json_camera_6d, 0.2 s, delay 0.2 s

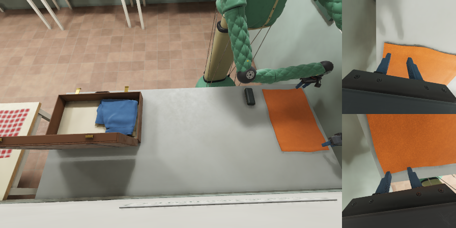R 994 -209 1220, 2 43 90, -100 9 -3, 44. L 1009 198 1022, 2 43 90, -100 -1 2, 44. Base. Camera 1894, -2 -43 -90
{"right": {"position": [0.994, -0.209, 1.220], "rotation": [0.096, 0.898, -0.429, -0.995, 0.093, -0.027], "gripper": 0.044}, "left": {"position": [1.009, 0.198, 1.022], "rotation": [-0.016, 0.902, -0.431, -1.000, -0.007, 0.023], "gripper": 0.044}, "base": [0.000, 0.000, 0.000]}

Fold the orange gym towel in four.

{"right": {"position": [1.026, -0.211, 1.234], "rotation": [0.034, 0.898, -0.438, -0.999, 0.039, 0.002], "gripper": 0.044}, "left": {"position": [1.034, 0.205, 1.035], "rotation": [0.032, 0.901, -0.433, -0.999, 0.035, -0.001], "gripper": 0.044}, "base": [0.000, 0.000, 0.000]}
